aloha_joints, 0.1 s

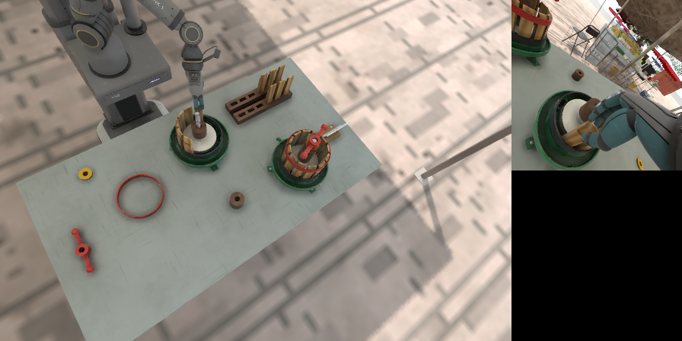R joints -47 7 -8 118 -48 50 101, 424 174 948, 3 1 -100, 86 -51 2, 20, tips 13 23 105, 20 56 105, 6 56 105. Torso joints 507. Base. Camera 953 -88 1775, -25 32 -92, 56 82 13
[-0.825, 0.120, -0.142, 2.066, -0.829, 0.869, 1.759, 0.25, 0.013, 0.023, 0.105, 0.020, 0.056, 0.105, 0.006, 0.056, 0.105, 0.507, 0.000, 0.000, 0.000]

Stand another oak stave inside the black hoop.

[-0.853, 0.211, -0.088, 1.888, -0.762, 0.921, 1.636, 0.29, 0.013, 0.021, 0.105, 0.020, 0.057, 0.105, 0.006, 0.057, 0.105, 0.507, 0.000, 0.000, 0.000]
